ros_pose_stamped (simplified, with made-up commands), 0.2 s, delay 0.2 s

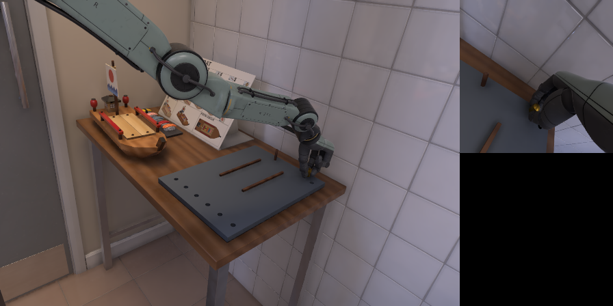R 838 49 878, 5 2 -100, 95 30 5, 9, tips 19 41 148, 31 71 150, 8 68 150, -13 48 74. Base. Camera 230 -644 1372, 38 80 -46, 92 -37 10
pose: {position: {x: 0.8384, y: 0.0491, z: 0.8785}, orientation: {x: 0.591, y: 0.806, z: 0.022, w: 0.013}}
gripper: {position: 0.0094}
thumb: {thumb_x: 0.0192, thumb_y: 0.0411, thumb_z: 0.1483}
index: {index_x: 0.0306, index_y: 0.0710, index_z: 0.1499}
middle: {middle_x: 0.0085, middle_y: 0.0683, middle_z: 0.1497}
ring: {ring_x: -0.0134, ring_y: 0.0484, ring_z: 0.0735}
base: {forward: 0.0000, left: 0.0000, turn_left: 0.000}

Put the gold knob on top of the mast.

pose: {position: {x: 0.8359, y: 0.0520, z: 0.9046}, orientation: {x: 0.589, y: 0.808, z: 0.022, w: 0.013}}
gripper: {position: 0.0000}
thumb: {thumb_x: 0.0202, thumb_y: 0.0463, thumb_z: 0.1473}
index: {index_x: 0.0299, index_y: 0.0682, index_z: 0.1488}
middle: {middle_x: 0.0084, middle_y: 0.0667, middle_z: 0.1491}
ring: {ring_x: -0.0134, ring_y: 0.0498, ring_z: 0.0707}
base: {forward: 0.0001, left: 0.0000, turn_left: 0.000}
